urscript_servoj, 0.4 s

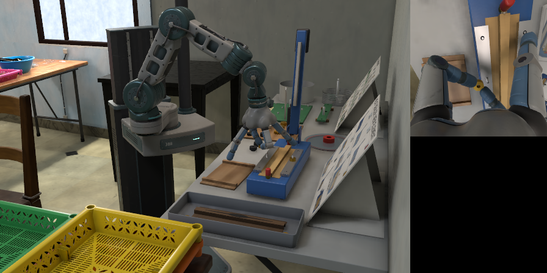R joints 38 -84 21 108 -5 45 63, 450 201 81, 2 11 -99, 97 -23 -1, 15, tips 0 -17 126, 112 0 148, 0 17 126, -111 0 148. Torso joints 532. Base. Camera 1571 -578 613, -84 43 -33, 46 89 -2
servoj([0.6555, -1.4634, 0.3729, 1.8854, -0.0861, 0.7880, 1.1024])
rq_move(231)
set_thumb([0.000, -0.017, 0.126])
set_index([0.112, 0.000, 0.148])
set_middle([0.000, 0.017, 0.126])
set_ring([-0.111, 0.000, 0.148])
set_torso([0.532])
set_base([0.000, 0.000, 0.0000])

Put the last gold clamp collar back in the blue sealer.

servoj([0.6266, -1.4068, 0.4289, 1.8263, -0.0842, 0.7870, 1.0740])
rq_move(255)
set_thumb([0.000, -0.016, 0.125])
set_middle([0.000, 0.014, 0.124])
set_ring([-0.110, 0.000, 0.148])
set_base([0.000, 0.000, 0.0003])
